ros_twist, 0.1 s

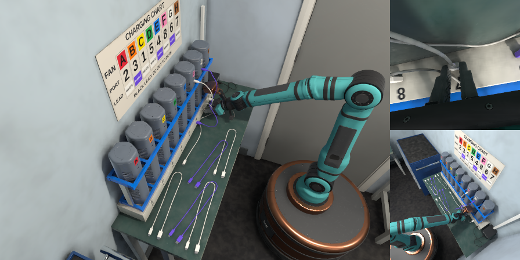R 770 11 820, 80 12 -59, -14 99 0, 15. Camera 308 947 1833, 33 -57 -75, -87 -50 0

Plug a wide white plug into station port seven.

twist: {linear: {x: 0.025, y: 0.008, z: 0.000}, angular: {x: 0.00, y: 0.00, z: 0.00}}
gripper: {position: 0.000}
